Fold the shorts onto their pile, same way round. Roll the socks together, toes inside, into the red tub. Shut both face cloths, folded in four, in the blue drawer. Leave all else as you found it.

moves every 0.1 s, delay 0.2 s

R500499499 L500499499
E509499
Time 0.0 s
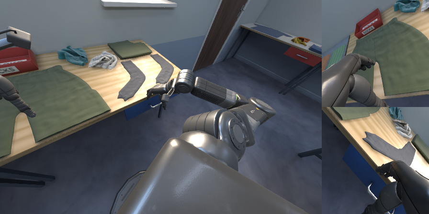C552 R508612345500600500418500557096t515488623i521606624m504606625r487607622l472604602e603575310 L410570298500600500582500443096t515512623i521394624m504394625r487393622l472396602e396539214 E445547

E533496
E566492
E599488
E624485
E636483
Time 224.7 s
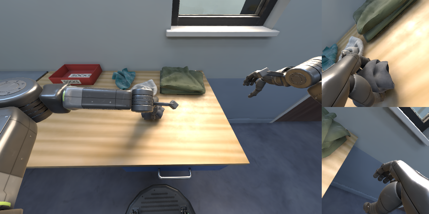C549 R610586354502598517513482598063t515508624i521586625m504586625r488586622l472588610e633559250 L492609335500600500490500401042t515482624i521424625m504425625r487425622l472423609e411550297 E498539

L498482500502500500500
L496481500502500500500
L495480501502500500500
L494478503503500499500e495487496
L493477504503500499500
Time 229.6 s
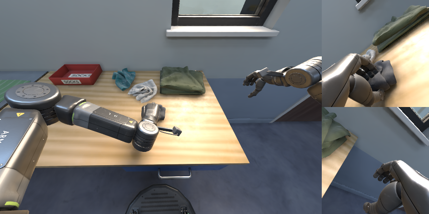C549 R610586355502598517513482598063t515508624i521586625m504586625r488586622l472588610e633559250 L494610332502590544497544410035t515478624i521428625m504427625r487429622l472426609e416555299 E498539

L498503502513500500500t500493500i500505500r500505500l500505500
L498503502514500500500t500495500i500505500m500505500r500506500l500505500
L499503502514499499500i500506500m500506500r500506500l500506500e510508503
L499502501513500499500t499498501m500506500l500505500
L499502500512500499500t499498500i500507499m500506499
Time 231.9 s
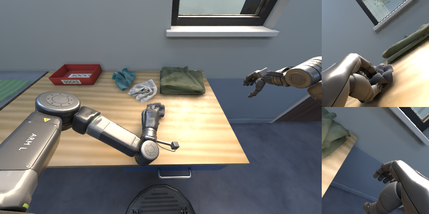C549 R610586355502598517513482598063t515508624i521586625m504586625r488586622l472588610e633559250 L494611334503567574498574433009t515464623i520439626m504441626r488444623l473445610e422564300 E498539

L499488501496500500500m500508496
L498487502496500500500
L498485502496500500500i500517494
L499485503497500500500
L499484503497500500500m501508497
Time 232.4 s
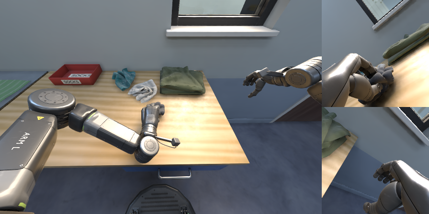C549 R610586354502598517513482598063t515508624i521586625m504586625r488586622l472588610e633559250 L493607335502571571498571429009t515464624i520439626m504441625r487445623l473445610e420561300 E498539

L499483503497500500500l500501500e496486499
L497482504497500500500e495484499
L495482505497500500500t502476490r500503499e492484498
L493482506496500500500
L490479508497500500500
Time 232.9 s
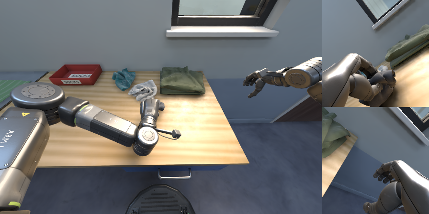C549 R610586355502598517513482598063t515508624i521586625m504586625r488586622l472588610e633559250 L493599337502575566497566425009t516464624i521440626m504442626r487445623l473446610e418554300 E498539

L488479509497500500500
L485478511497500500500
L483478512496500500500e481481489
L481477513497500500500e481480488
L480475514497500500500m500508496
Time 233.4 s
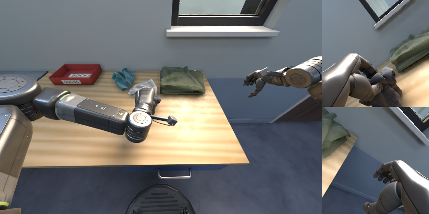C549 R610585354502598517513482598063t515508624i521586625m504586625r488586622l472588610e633559250 L488590341502579561497561421009t516464624i521440626m504442626r487446623l473446610e410547296 E498539

L478475515497500500500
L476473517497500500500
L474473517496500500500
L474473518496500500500e480484482
L478477515
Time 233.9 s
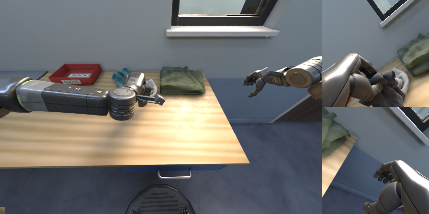C549 R610585354502598517513482598063t515508624i521586625m504586625r488586622l472588610e633559250 L478578349502583556497556417008t516465624i521440626m504442625r487446622l473446610e399538289 E498539

L488487507
hold
hold
hold
L499499499
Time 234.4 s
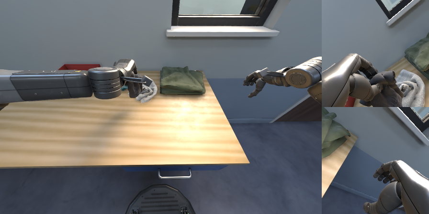C549 R610586354502598517513482598063t515508624i521586625m504586625r488586622l472588610e634559250 L470570355502585553497553415008t516465624i521440626m504442625r487446622l473446610e393534283 E498539

hold
hold
hold
hold
hold
